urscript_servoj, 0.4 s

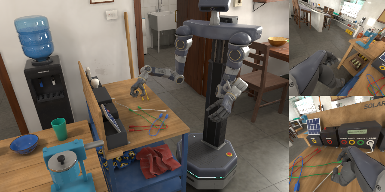R joints 78 13 -56 103 49 -63 17, 511 -247 86, 31 67 -68, 92 -38 5, 12, tips 17 28 106, 18 66 108, 6 44 74, -10 41 65, -21 40 60. L joints 95 -11 -57 126 32 -73 25, 453 271 149, 58 -58 -57, -71 -70 0, 60, tips 15 -9 125, 21 -84 126, 4 -85 125, -12 -85 122, -28 -87 109. Torso joints 563. Base. Camera 1393 815 815, -58 -67 -46, -73 68 -6
servoj([1.3556, 0.2243, -0.9783, 1.8037, 0.8491, -1.1041, 0.2978]) # right
rq_move(223) # right
set_thumb([0.017, 0.028, 0.106]) # right
set_index([0.018, 0.066, 0.108]) # right
set_middle([0.006, 0.044, 0.074]) # right
set_ring([-0.010, 0.041, 0.065]) # right
set_little([-0.021, 0.040, 0.060]) # right
servoj([1.6659, -0.2005, -0.9892, 2.2060, 0.5625, -1.2699, 0.4378]) # left
rq_move(95) # left
set_thumb([0.015, -0.009, 0.125]) # left
set_index([0.021, -0.084, 0.126]) # left
set_middle([0.004, -0.085, 0.125]) # left
set_ring([-0.012, -0.085, 0.122]) # left
set_little([-0.028, -0.087, 0.109]) # left
set_torso([0.563])
set_base([0.000, 0.000, 0.0000])

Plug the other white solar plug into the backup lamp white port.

servoj([1.2839, 0.3956, -1.0781, 1.7258, 1.0606, -1.2211, 0.0353]) # right
rq_move(222) # right
set_thumb([0.017, 0.027, 0.107]) # right
set_index([0.017, 0.067, 0.108]) # right
servoj([1.6658, -0.2014, -0.9888, 2.2056, 0.5622, -1.2694, 0.4371]) # left
set_index([0.021, -0.085, 0.126]) # left
set_middle([0.004, -0.084, 0.125]) # left
set_ring([-0.012, -0.086, 0.122]) # left
set_little([-0.027, -0.086, 0.109]) # left
set_base([0.000, 0.000, 0.0005])
